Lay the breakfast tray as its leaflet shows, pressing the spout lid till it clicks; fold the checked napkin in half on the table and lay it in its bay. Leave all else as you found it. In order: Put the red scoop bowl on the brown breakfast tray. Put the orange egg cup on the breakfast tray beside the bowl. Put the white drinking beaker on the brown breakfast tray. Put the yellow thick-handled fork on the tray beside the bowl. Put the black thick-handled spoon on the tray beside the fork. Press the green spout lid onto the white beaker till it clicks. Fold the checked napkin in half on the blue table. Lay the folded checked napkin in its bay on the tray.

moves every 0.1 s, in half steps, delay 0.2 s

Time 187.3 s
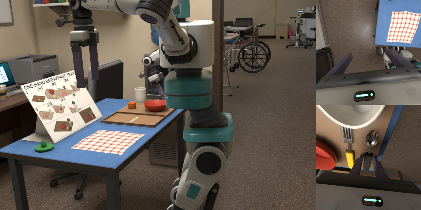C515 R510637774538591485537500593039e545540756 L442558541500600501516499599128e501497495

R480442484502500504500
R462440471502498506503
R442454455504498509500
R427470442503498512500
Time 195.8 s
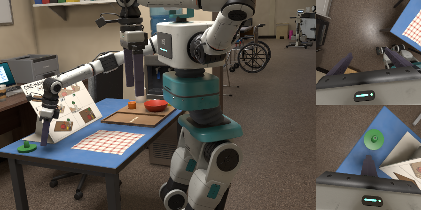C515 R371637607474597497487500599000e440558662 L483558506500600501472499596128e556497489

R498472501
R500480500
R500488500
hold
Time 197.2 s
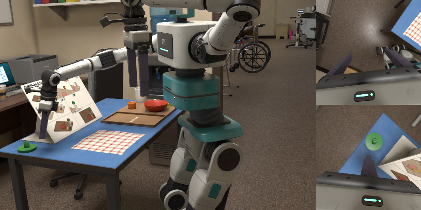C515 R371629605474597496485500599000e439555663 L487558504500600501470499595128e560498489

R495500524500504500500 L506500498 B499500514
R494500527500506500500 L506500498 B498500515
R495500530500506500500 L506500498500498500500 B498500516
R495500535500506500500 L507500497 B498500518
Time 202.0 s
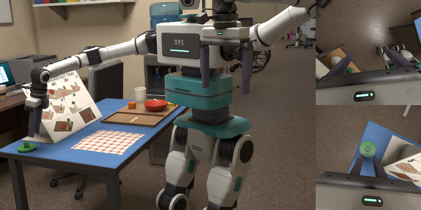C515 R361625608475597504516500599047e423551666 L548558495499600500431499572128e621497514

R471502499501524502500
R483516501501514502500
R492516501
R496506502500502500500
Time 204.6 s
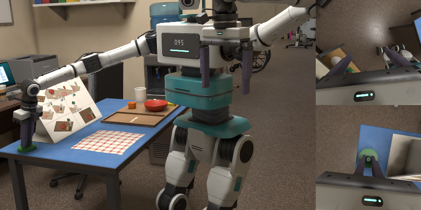C515 R352636608476597510537500593022e424557649 L548558495499600501431499572128e621497514

R500472500
R500478500
hold
hold
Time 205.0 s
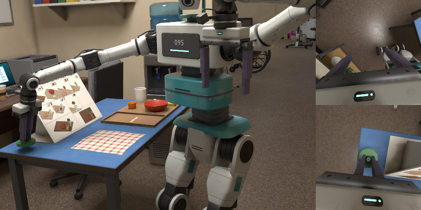C515 R352630607476597510537500593022e423553651 L548558495499600501431499572128e621497514

R500500500
hold
R504498498
R518492497
R536486493
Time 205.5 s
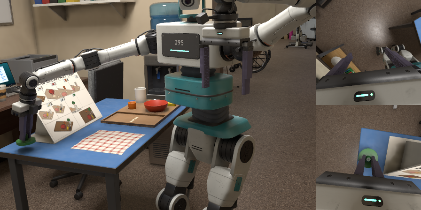C515 R352629608476597510537500593022e423553651 L548558495499600501431499572128e621497514

R559478490500498500500
R576470490500496500500
R585464496
R587462505501498497500
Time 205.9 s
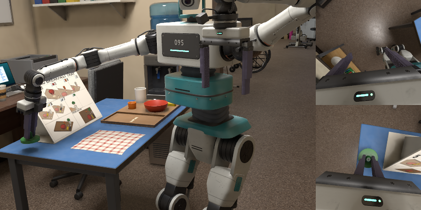C515 R360626606475596510537500593022e422552658 L548558495499600501431499572128e621497514

R582458519501496497500e504478555
R577456533501496497500
R570456546500496496500
R558456560499496498500
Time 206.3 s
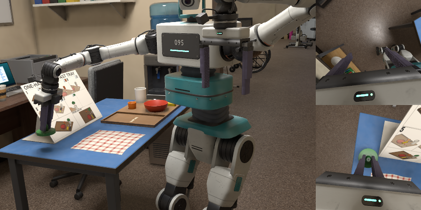C515 R378618607474596509534500594022e423549671 L548558495499600501431499572128e621497514

R546458572
R535460578501498497500
R526464578501496497500
R517468575
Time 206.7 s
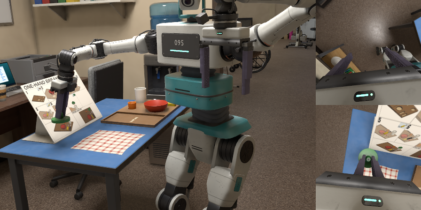C515 R391608619474596507532501595022e427544687 L548558495499600501431499572128e621498514

R511478561
R505486543501498497500
R502492521
hold
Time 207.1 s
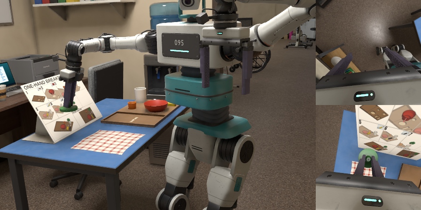C515 R396601635475597507530501595022e435539702 L548558495499600501431499572128e621498514

R500500500
hold
hold
B500500495
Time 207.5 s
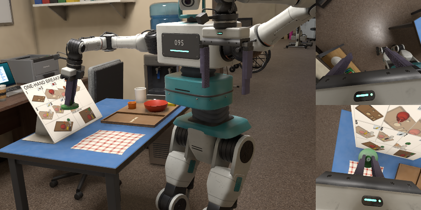C515 R396600638476597507529500596022e437538704 L548558495499600501431499572128e621498514

B500500485
B500500474
R499500503 L498500501 B500500464
R499500503 B500500454
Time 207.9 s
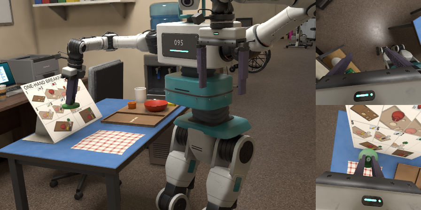C515 R397600642476597508532500595022e439538706 L545558495499600501433499574128e619498513

L498500501 B500500446
R501500502500502500500 B500500439
B500500433
B500500428
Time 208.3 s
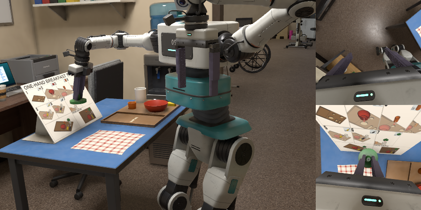C515 R401600665477597511546500589022e451538720 L526558497499600501445499583128e603497504

L498500501 B500500424
B500500422
B500500422
R501500502 B500500423
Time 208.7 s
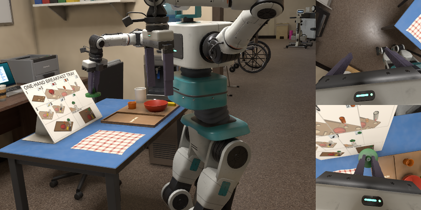C515 R415600697480597516565500576022e475538739 L498558505500600501465499594128e576497495

B500500425
R500500500 B500500429
B500500434
R499500498502500499500 B500500441
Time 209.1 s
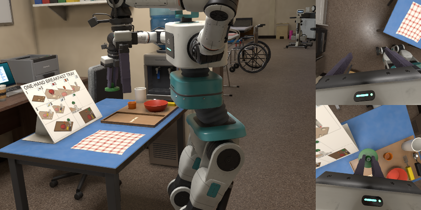C515 R437600726485597520581500559022e506538753 L473558520500600501488499599128e546497493

B500500448
L501500497 B500500457
B500500467
B500500477
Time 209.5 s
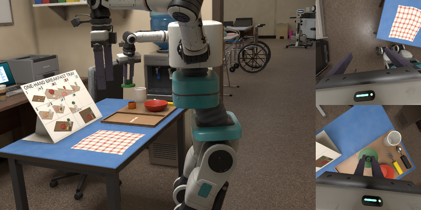C515 R457600744489597523590500544022e530538759 L456558535500600501505499600128e522497495

R497500499 B500500487
L501500497
hold
hold
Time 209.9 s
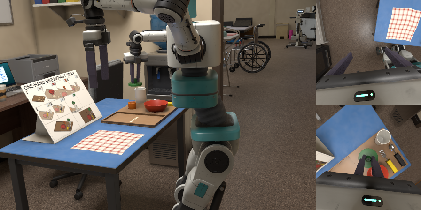C515 R464601749490597524592500538022e541538760 L451558541500600501512499599128e513497498

hold
hold
R500506511
R499514524
R500520535
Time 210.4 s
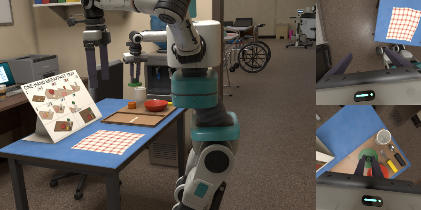C515 R464601749490597524592500538022e540538760 L451558540500600501511499599128e513498497

R499524539
R501520534
R502514525
R501506513
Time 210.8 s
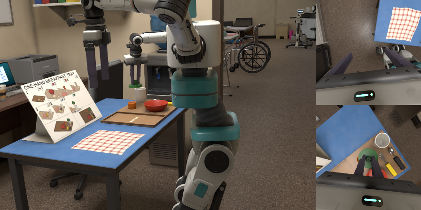C515 R464605756491597524592500538022e542538760 L451558540500600501511499599128e513498497

hold
hold
hold
hold
R503502516
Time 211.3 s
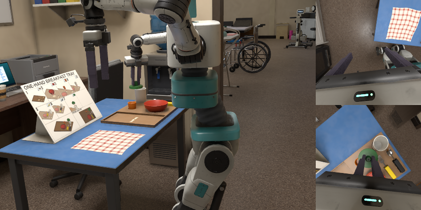C515 R464606760490597524592500538022e544538760 L451558540500600501511499599128e513498497

R506502534
R510502544
R511504545
R510504544
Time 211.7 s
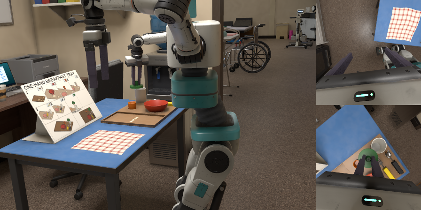C515 R465607764491597524592500538022e545538760 L451558540500600501511499599128e513498497

R510504544
R511502545501500502500
R510504544
R507510536
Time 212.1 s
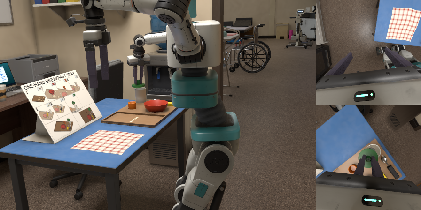C515 R467608774490597524592500538022e548536760 L451558540500600501511499599128e513498497

R505516526
R504520514
R502520504
R500518500
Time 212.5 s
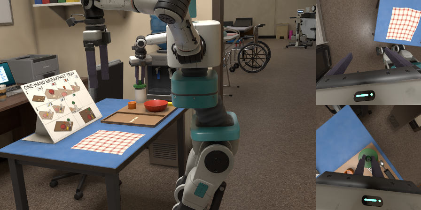C515 R469610781490597524592500538022e550536760 L451558540500600501511499599128e513498497

R499518498
R500518500
R500516500
R500518500
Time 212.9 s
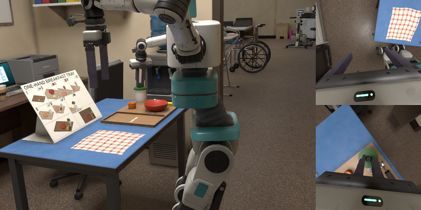C515 R469614781490597524592500538022e550536760 L451558540500600501511499599128e513498497

R500524500
R500532500
R500538500
hold
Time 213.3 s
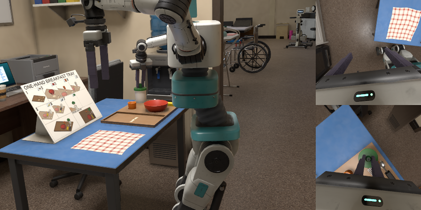C515 R469615781489596525592500538022e549536760 L452558540500600501511499599128e513497497

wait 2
R502526499
R502516499
R500508500
R500500500
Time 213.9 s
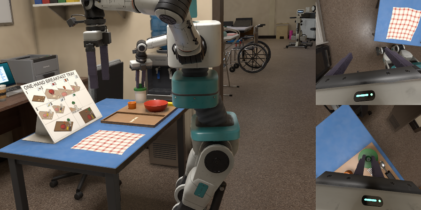C515 R469615781489596525592500538022e549536760 L452559540500600501511499599128e513498497

R500492500
R500484500
hold
hold
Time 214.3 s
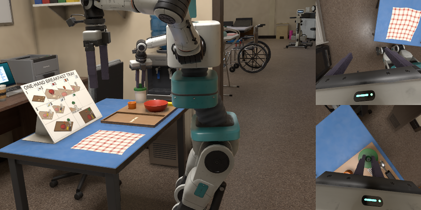C515 R469615781490597524592500538022e549536760 L451558540500600501511499599128e513498497

hold
R500508500
R500514500500500500520
R500512500
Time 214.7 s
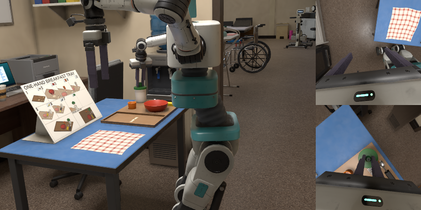C515 R469613782490597524592500538022e550536760 L451558540500600501511499599128e513498497

hold
hold
hold
hold
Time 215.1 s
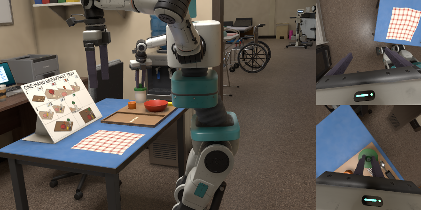C515 R469615781490597524592500538034e549536760 L451558540500600501511499599128e513498497

R500498500
R500482500
R500462500
R500440500
R499424498
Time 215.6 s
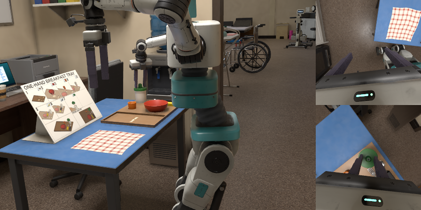C515 R469614782490597524592500538042e549536760 L451558540500600501511499599128e513498497

R500420500
R500422500
R500438500
R500458500
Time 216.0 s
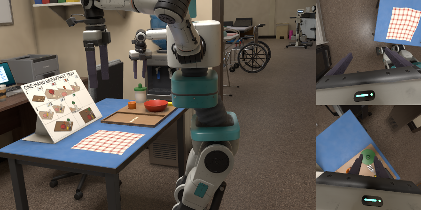C515 R469599781490596524592500538042e551535760 L451558540500600501511499599128e513498497

R498480501
hold
R500500500
hold
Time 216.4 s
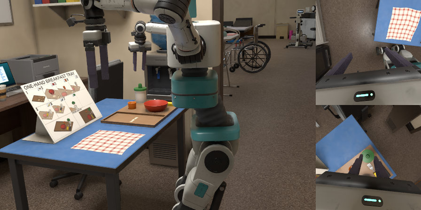C515 R469589781490597524592500538042e550535760 L451558540500600501511499599128e513498497

hold
L499500498
L500502496503498501500
L499504492506494499500
L498508486509490501500
L497510482511488500500e515526483
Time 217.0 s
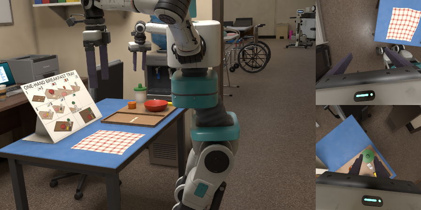C515 R469589781490597524592500538042e550535760 L451558540500600502511498599128e513498497

L497514482513488501500e516534480
L495518483515486500500e514546477
L494524481519484498500e511558476
L494532485521484498500e514562477
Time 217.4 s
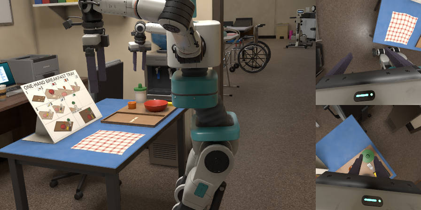C515 R469589781490597524592500538042e550535760 L451561537499599510503490599128e516505493

L492538492525484498500e507570480
L488542503526486495500e501578482
L487548514525490494500e486588488
L483554527527492493500e478590494
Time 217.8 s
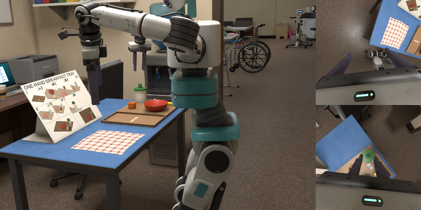C515 R469588781490597524592500538042e550535760 L449567534498596527490473596128e518519488

L481554543528496490500e472590501
L477554560528500490500e460592513
L473550579525506492500e445590523
L473550594523514492500e434582534
